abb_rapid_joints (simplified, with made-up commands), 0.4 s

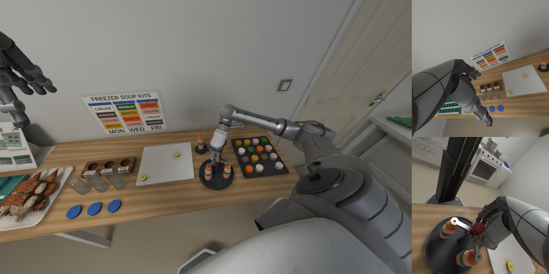R joints 29 63 -32 110 104 -88 -79, 484 -317 182, 1 0 -100, -51 86 0, 34, tips 14 25 134, 26 76 135, 7 76 135, -11 44 71. L joints 112 67 -61 114 -87 97 -107, 474 118 636, 0 0 -100, -100 0 0, 104, tips 9 10 133, 25 -112 135, 6 -113 135, -11 -113 131. Torso joints 922. Base. Head -29 44. Camera 128 -41 763, 62 -35 -70, -49 -87 0
T_ROB_R: MoveAbsJ [28.8,62.6,-31.8,109.7,104.5,-87.9,-79.2], v10, fine, tool0;
T_ROB_R: g_MoveTo 34.4;
T_ROB_R: Set_thumb [14.4,25.1,133.7];
T_ROB_R: Set_index [25.6,75.9,135.0];
T_ROB_R: Set_middle [6.8,75.6,135.1];
T_ROB_R: Set_ring [-10.9,43.7,71.1];
T_ROB_L: MoveAbsJ [111.9,66.8,-61.0,113.8,-86.8,97.2,-107.0], v10, fine, tool0;
T_ROB_L: g_MoveTo 103.7;
T_ROB_L: Set_thumb [8.8,9.9,133.1];
T_ROB_L: Set_index [24.9,-112.5,134.8];
T_ROB_L: Set_middle [6.5,-112.6,135.3];
T_ROB_L: Set_ring [-11.3,-113.2,131.3];
Set_torso [921.8];
Set_base [0.0,0.0,0.0];
Set_head [-29.3,44.4];

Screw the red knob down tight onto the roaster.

T_ROB_R: MoveAbsJ [30.2,61.8,-32.8,109.0,104.8,-90.7,-81.7], v20, fine, tool0;
T_ROB_R: g_MoveTo 27.5;
T_ROB_R: Set_thumb [15.3,32.8,133.3];
T_ROB_R: Set_index [25.2,71.5,135.1];
T_ROB_R: Set_middle [6.9,72.3,135.0];
T_ROB_R: Set_ring [-10.8,43.7,71.0];
T_ROB_L: MoveAbsJ [112.0,66.8,-60.9,113.8,-86.7,97.2,-106.9], v10, fine, tool0;
Set_base [0.1,0.2,0.0];
